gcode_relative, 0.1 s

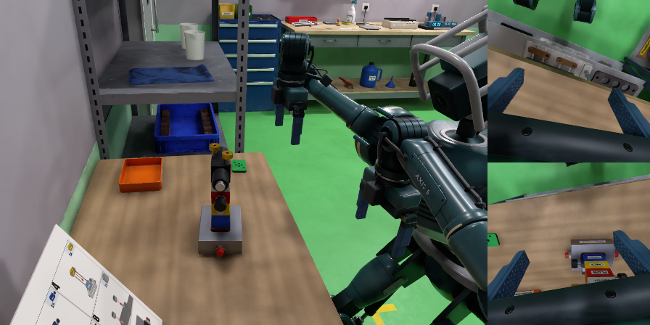R 357 -228 277, 0 0 -100, 6 100 0, 110. L 289 94 188, 0 0 -100, 0 100 0, 110. Base. Camera 735 556 646, -28 -83 -48, -95 30 3

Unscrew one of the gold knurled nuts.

T1 G91 G1 X12.5 Y4.3 Z10.0 A0.0 B0.1 C-3.7 S110.0
M100 (base) 0.3 0.0 0.0
